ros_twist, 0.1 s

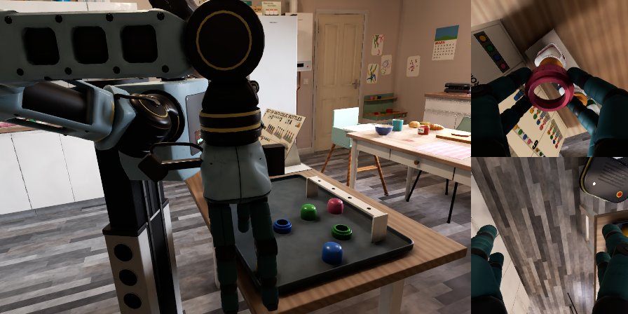R 291 -448 294, 0 0 -100, -34 94 0, 112, tips 19 -66 131, 19 66 131, -19 66 131, -19 -66 131. L 162 640 189, 1 -2 -100, -100 -5 -1, 37, tips 19 26 131, 19 -27 131, -19 -27 130, -19 27 131. Base. Camera 348 -717 492, -19 94 -29, 98 18 -5

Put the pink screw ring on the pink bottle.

right_twist: {linear: {x: 0.000, y: 0.000, z: 0.000}, angular: {x: 0.00, y: 0.00, z: 0.00}}
right_gripper: {position: 0.112}
right_thumb: {thumb_x: 0.000, thumb_y: 0.000, thumb_z: 0.000}
right_index: {index_x: 0.000, index_y: 0.000, index_z: 0.000}
right_middle: {middle_x: 0.000, middle_y: 0.000, middle_z: 0.000}
right_ring: {ring_x: 0.000, ring_y: 0.000, ring_z: 0.000}
left_twist: {linear: {x: 0.000, y: 0.000, z: 0.000}, angular: {x: 0.00, y: 0.00, z: 0.00}}
left_gripper: {position: 0.022}
left_thumb: {thumb_x: 0.000, thumb_y: 0.000, thumb_z: 0.000}
left_index: {index_x: 0.000, index_y: 0.000, index_z: 0.000}
left_middle: {middle_x: 0.000, middle_y: 0.000, middle_z: 0.000}
left_ring: {ring_x: 0.000, ring_y: 0.000, ring_z: 0.000}
cmd_vel: {linear: {x: 0.000, y: 0.000}, angular: {z: 0.00}}
